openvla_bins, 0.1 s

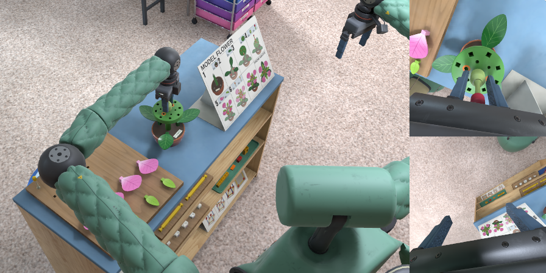R 489 -295 1399, -5 64 77, -80 43 -42, 110. L -134 -116 1528, -5 64 77, 31 -72 62, 36. Camera 1293, 5 -64 -77

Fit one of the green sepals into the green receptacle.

128 128 128 128 128 128 255 128 123 121 128 128 128 84
